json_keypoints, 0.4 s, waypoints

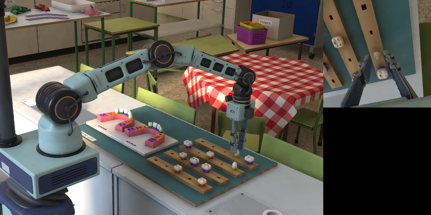R 689 -169 76, 0 0 -100, 100 -1 0, 31. Base. Camera -650 -1184 882, 63 68 -37, 74 -67 2
{"arm": {"points": [689.4, -168.1, 195.8, 663.9, -168.5, 75.8, 714.6, -168.8, 75.7]}, "base": [0.0, 0.0, 0.000]}

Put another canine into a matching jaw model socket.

{"arm": {"points": [689.3, -168.1, 181.8, 674.4, -168.5, 61.8, 704.1, -168.8, 61.8]}, "base": [0.2, 0.2, 0.000]}
